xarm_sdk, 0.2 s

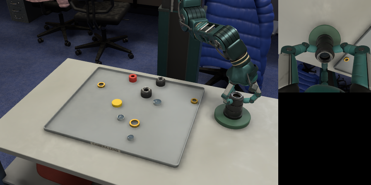R 464 337 84, -1 -1 -100, -7 -100 1, 45, tips 0 -31 139, 27 16 137, -26 15 136. Base. Camera 1368 308 755, -75 -28 -60, -34 94 -1
arm.set_servo_cartesian([463.7, 336.8, 84.3, 179.6, 0.4, -4.0])
arm.set_gripper_position(259)
arm.move_thumb(0.0, -31.0, 138.6)
arm.move_index(27.1, 15.7, 136.9)
arm.move_middle(-26.1, 15.0, 136.0)
base.move(0.0, 0.0, 0.0)

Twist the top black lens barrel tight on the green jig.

arm.set_servo_cartesian([462.2, 338.0, 84.2, 180.0, 0.1, -29.2])
arm.set_gripper_position(269)
arm.move_thumb(0.0, -32.2, 137.0)
arm.move_index(28.7, 16.2, 138.0)
arm.move_middle(-28.2, 16.7, 137.1)
